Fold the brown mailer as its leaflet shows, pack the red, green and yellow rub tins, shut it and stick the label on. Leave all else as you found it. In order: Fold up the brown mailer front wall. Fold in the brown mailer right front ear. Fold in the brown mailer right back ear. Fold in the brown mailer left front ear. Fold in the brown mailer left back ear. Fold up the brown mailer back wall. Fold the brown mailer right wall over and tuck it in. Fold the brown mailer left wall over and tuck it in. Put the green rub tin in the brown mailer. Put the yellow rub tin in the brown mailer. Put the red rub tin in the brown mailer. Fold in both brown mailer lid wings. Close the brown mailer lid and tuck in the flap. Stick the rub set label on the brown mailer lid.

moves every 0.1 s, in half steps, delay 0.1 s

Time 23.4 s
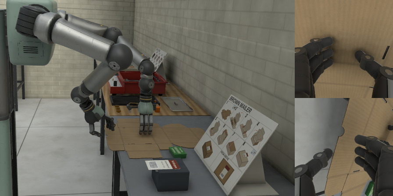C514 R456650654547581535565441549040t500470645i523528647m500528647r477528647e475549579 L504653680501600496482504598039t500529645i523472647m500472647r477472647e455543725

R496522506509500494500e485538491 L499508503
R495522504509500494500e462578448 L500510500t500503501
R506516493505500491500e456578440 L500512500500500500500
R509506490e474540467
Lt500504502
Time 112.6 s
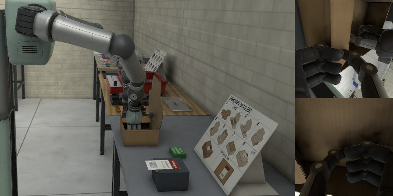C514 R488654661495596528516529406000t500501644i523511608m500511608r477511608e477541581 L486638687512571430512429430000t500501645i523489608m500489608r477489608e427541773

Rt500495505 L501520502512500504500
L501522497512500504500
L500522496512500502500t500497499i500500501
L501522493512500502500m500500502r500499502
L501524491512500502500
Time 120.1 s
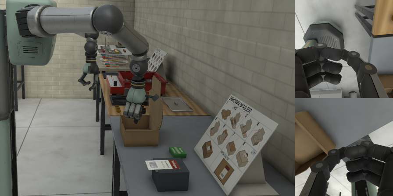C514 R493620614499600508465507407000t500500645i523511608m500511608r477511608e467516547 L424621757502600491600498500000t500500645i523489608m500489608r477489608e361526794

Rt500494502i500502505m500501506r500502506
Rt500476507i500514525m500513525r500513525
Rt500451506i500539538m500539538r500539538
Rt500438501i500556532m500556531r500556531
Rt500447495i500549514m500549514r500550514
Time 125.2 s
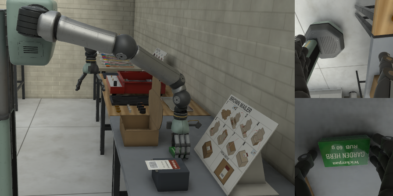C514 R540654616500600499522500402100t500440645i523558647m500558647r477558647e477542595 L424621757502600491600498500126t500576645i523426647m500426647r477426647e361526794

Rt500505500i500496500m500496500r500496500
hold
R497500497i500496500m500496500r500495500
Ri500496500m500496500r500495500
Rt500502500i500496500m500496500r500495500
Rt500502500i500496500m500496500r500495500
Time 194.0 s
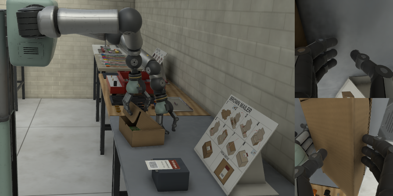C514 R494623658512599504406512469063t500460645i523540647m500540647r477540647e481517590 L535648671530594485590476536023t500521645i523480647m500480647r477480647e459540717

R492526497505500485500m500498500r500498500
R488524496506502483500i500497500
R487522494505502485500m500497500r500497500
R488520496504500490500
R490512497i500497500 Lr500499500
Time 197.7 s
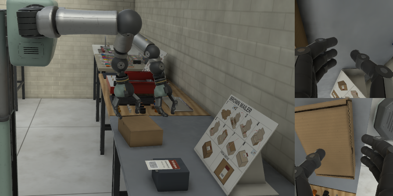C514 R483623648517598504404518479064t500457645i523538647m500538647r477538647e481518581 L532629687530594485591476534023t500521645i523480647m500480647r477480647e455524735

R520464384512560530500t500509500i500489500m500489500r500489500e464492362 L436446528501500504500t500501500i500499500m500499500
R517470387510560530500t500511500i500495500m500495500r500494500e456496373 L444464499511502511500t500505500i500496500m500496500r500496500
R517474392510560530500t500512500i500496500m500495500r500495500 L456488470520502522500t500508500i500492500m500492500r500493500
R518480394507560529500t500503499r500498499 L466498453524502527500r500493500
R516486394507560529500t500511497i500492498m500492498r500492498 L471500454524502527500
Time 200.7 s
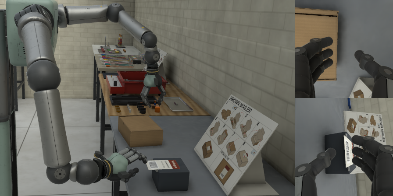C514 R497639541564520574526404504030t500476645i523523646m500523646r477522646e424558512 L514618685510599503595490529039t500529646i523472647m500472647r477472647e457512727

hold
hold
L499500503
R499496503 L499500503
hold
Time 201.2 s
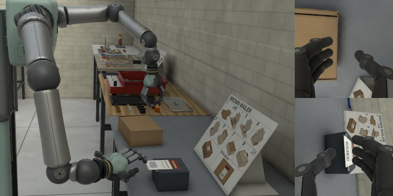C514 R497639541564520574526403504030t500476645i523523646m500523646r477522646e424558512 L514618685510599503595489529039t500529646i523472647m500472647r477472647e457512727

R499496503
hold
hold
R519500505t500501500
R541502510t500504499i500498500m500498500r500499500e510522513
R545502510t500502500i500499500m500499500e505520513
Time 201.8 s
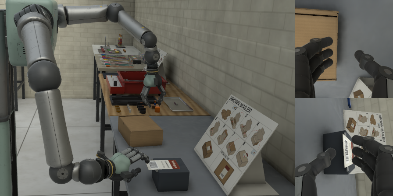C514 R500639542564520574526403504029t500476645i523523646m500523646r477522646e424558512 L514618685510599503595489529039t500529646i523472647m500472647r477472647e457512727

R537500507t500505500i500496500m500496500r500496500e504514509
R525498507t500505500i500495500m500495500r500496500
R513496506t500505500r500496500
Rt500505500i500495500m500495500r500496500
Rt500505500i500495500m500495500r500496500
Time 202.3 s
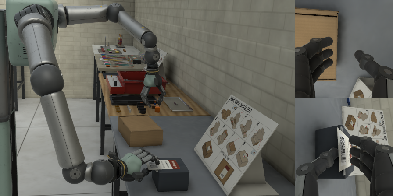C514 R508639543564520574526403504018t500482645i523518646m500518646r477518646e426562515 L514618685510599503595489529039t500529646i523472647m500472647r477472647e457512727

Rt500505500i500495500m500495500r500496500
Rt500505500i500495500m500495500r500496500
Rt500505500i500495500m500495500r500496500
Rt500505500i500495500m500495500r500496500
Rt500505500i500495500m500495500r500495500
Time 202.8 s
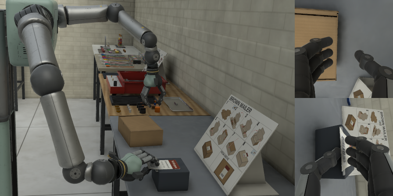C514 R508639543564520574526403504003t500489645i523510647m500510647r477512646e426561515 L514618685510599503595489529039t500529646i523472647m500472647r477472647e457512727

Rt500505500i500495500m500495500r500495500
Ri500496500m500495500r500495500
Ri500499500m500499500r500495500
Rt500503498i500498499m500498499r500499499
Rt500507496i500496498m500496498r500498498
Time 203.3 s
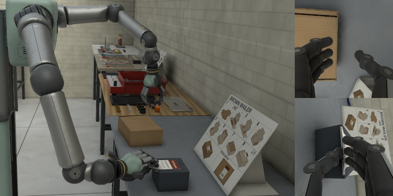C514 R508639543564520574526403504000t500491646i523507647m500508648r477508647e426561514 L514618685510599503595489529039t500529646i523472647m500472647r477472647e457512727

Rt500510494i500494497m500494497r500496497
Rr500496498
Ri500496498
Rt500509496
R496498500
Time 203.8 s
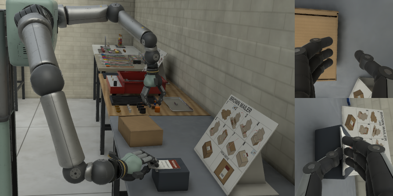C514 R508639543564520574526403504000t500493644i523506646m500507647r477508646e426561515 L514618685510599503595489529039t500529646i523472647m500472647r477472647e457512727

hold
hold
R496490501499500503500
R496480501499500507500
R498468501498500512500
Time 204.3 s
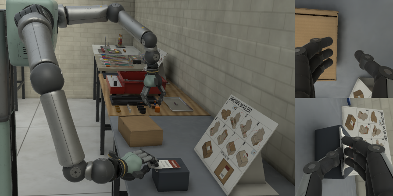C514 R508638543564521574527404505000t500494644i523505646m500507647r477507646e426560514 L514618685510599503595489529039t500529646i523472647m500472647r477472647e457512727

R498460501497500514500t500507497m500493497
R498448501497500514500
R498438501496500512500
R499426503496500512500
R496424506497498510500
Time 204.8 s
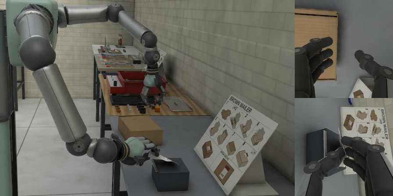C514 R508625543561531573539408507000t500494644i523504646m500508647r477505645e422540505 L514618685510599503595490529039t500529646i523472647m500472647r477472647e457512727

R494446517
R492474533501496502500
R489490554
R487492570500496500500
R481494587
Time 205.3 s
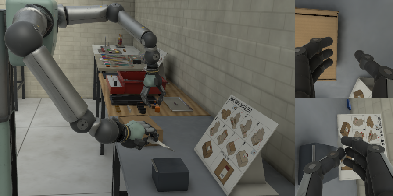C514 R506616552558533574542409508000t500494644i523504646m500508647r477505645e414530502 L514618685510599503595489529039t500529646i523472647m500472647r477472647e457512727

R476494602500496500500i500499500m500491496
R477494613500496500500
R476494622500496500500
R474496627500496500500
R472496634500496500500
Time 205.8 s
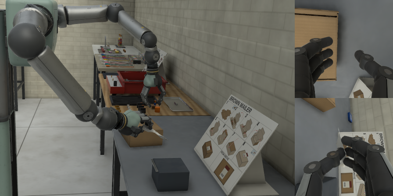C514 R501615582556533576541409509000t500494644i523505646m500508647r477504645e415531502 L514618685510599503595489529039t500529646i523472647m500472647r477472647e457512727

R473496632500496500500e551528520
R472496630500496500500e559534528
R477496626
R475500620498496501500
R479500610499496503500
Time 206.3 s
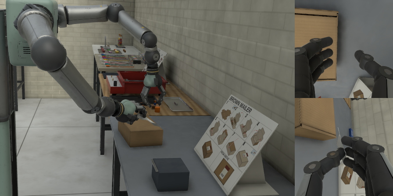C514 R495615617553533578541409511000t500494644i523505646m500508647r477504645e429540508 L514618685510599503595489529039t500529646i523472647m500472647r477472647e457512727

R482502604500496504500
R483508602498496505500e560542553
R483514602497496508500e564540563
R486520598497498508500e557542566
R485524592497498510500e551542568
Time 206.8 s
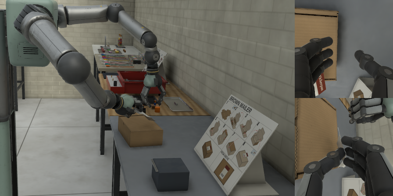C514 R491617646548537579545412514000t500494644i523505646m500508647r477504645e444552521 L514618685510599503595489529039t500529646i523472647m500472647r477472647e457512727

R489534558495498515500
R497540519494500517500
R496536500494500517500
R493528499495500515500
R496514500
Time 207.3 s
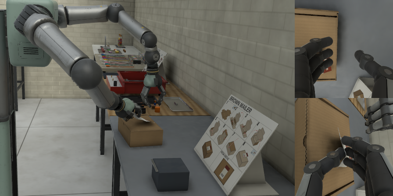C514 R489628656541548578558421518000t500494644i523505646m500508647r477504645e453558532 L514618685510599503595489529039t500529646i523472647m500472647r477472647e457512727

hold
hold
hold
R497498503500506500500
R496498506500514500500
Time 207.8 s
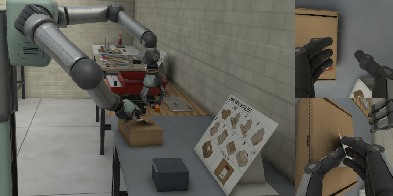C514 R489629656542548577559421518000t500494644i523505646m500508647r477504645e453558532 L514618685510599503595489529039t500529646i523472647m500472647r477472647e457512727

R495498509500518500500
R495498509500516500500
R494500507500510500500t500506498m500490496
hold
hold
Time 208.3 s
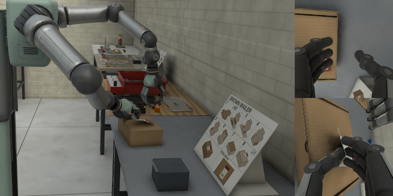C514 R489629657551548571561421510000t500494644i523505646m500508647r477504645e452563534 L514618685510599503595489529039t500529646i523472647m500472647r477472647e457512727

hold
hold
hold
hold
hold
Rm500489495r500499500 L504508466
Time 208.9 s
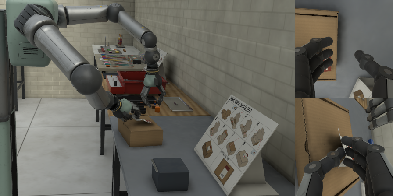C514 R489629657551548572561421510000t500494644i523505646m500508647r477504645e452563534 L514618685510599503595489529039t500529646i523472647m500472647r477472647e457512727

L507516432
R499500498 L507528426
L508536439
L503550454
L501554471
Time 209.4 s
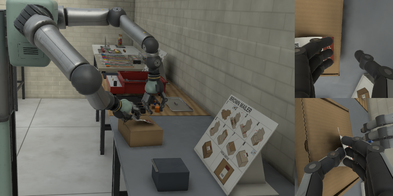C514 R489629657551548572561421510000t500494644i523505646m500508647r477504645e452563534 L516625671510599503595490529039t500529645i523472647m500472647r477472647e461519714

L499546487
L499530496
L496520500
Rt500506497m500492496 L494518500
Rt500502499i500499500m500498499
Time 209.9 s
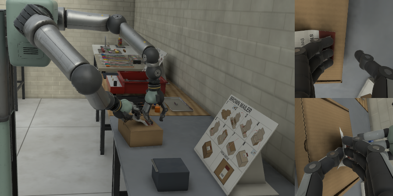C514 R489629657551548571561421510000t500493645i523506646m500507647r477504645e452563535 L516634666510599503595490529038t500529645i523473646m500473646r477473646e461526708

Rt500500499i500500499m500501500 L494516502r500497501
Ri500501500m500502500r500501500 Lm500497501
Rt500500499r500502500 Li500497502m500496502r500496502
Rt500500499i500502500m500502500 Li500496502r500495502
Rt500498499i500503500m500504500r500504500 Lm500495502
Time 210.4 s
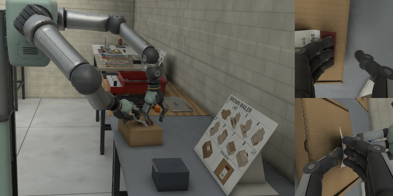C514 R489629657551548571561421510000t500491645i523507646m500508646r477504645e452563535 L516635666509600503595490529037t500529646i523474646m500474646r477474645e461526708

Rt500493499i500507500m500507500r500508501 Lr500495502
Rt500489499i500510500m500509500r500512501 Li500495502m500495502r500494502
Rt500485498i500512500m500511500r500514501 Lm500494502
Rt500485498r500511501 Li500495502r500493502
Rt500488499i500506500m500505500r500506501 Li500495502m500494502
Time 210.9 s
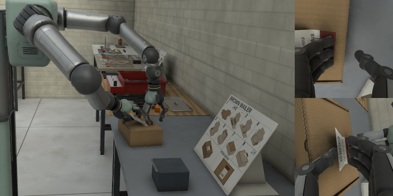C514 R489629657551548571561421510023t500478645i523518646m500519646r477518646e452563535 L516634666509600503595490529038t500529646i523473646m500474646r477474646e461526708

Li500494502m500494502
Lm500494502r500493502
Rt500499500 Lm500493502
Rt500502500 Lr500493502
Rt500503500 Li500494502
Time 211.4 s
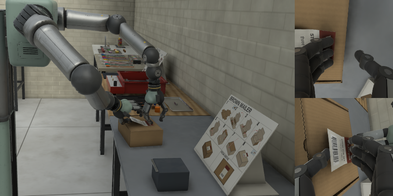C514 R490629657551548571560421510035t500469644i523522646m500522646r477521647e452563535 L516634666509600503595490529038t500529645i523473646m500473646r477473646e461526708

Rt500504500 Lm500493502r500492502
R494498502t500504500
R492496501t500504500 Li500494502m500493502
R489494500t500504501
R482494499 Li500494502m500493502
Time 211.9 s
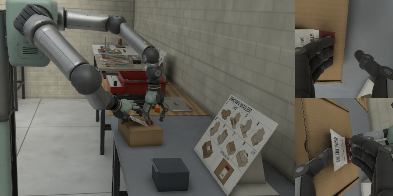C514 R489629657551548571561421510031t500474644i523522646m500522646r477521647e452563534 L517634666509600503595490530039t500529646i523472647m500473647r477473647e461526708

R473494498t500503500 Lm500493502
R461494494t500503500e495498493
R448496493 Lm500497501
R429496490t500503499 Li500500501m500500501r500501501
R429500485t500501499 Li500502500m500502500r500502500
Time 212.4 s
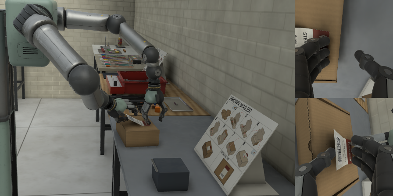C514 R479627656551548572561421510027t500477646i523522646m500522646r477522647e448565532 L516634666508600502595492529045t500529645i523467648m500466648r477465648e461526707

R456502492t500499499 Li500503500m500503500r500504500
Li500503500m500503500r500504500
Li500503500m500503500r500504500
Rt500499500 Li500503500m500504500r500505500
L501518508502498495500r500505500
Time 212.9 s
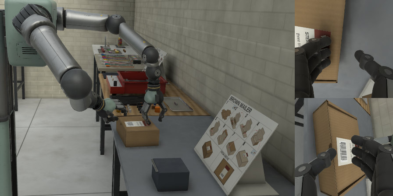C514 R471628654551548572561421510028t500477645i523522646m500522646r477522647e446567531 L515634666508600502595492529043t500529645i523469647m500468647r477468647e461526707

Li500504500m500505500r500506500
R501500504 L503518507r500507500
Li500504500m500505500
R503502503 Lm500506500r500507500
Li500504500r500507500
